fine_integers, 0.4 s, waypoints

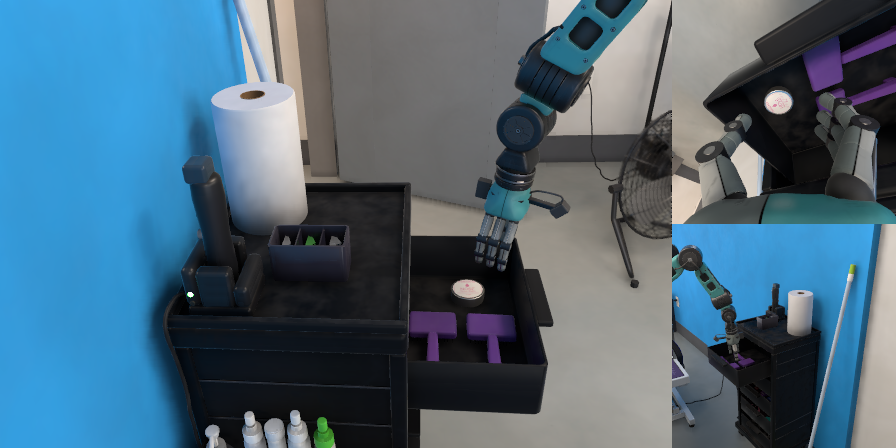R 487 167 804, 9 7 -99, -39 92 3, 69, tips 0 -43 122, 19 42 124, 0 41 123, -19 41 123. Camera -27 872 1380, 69 -50 -52, -62 -78 -7
48746,16720,80422,-6047,29813,833,6941,0,-4290,12177,1935,4209,12353,0,4131,12299,-1935,4074,12284

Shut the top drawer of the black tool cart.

39601,14488,80635,-9780,27849,1483,5421,0,-3639,12183,1935,3743,12345,0,3647,12297,-1935,3605,12284
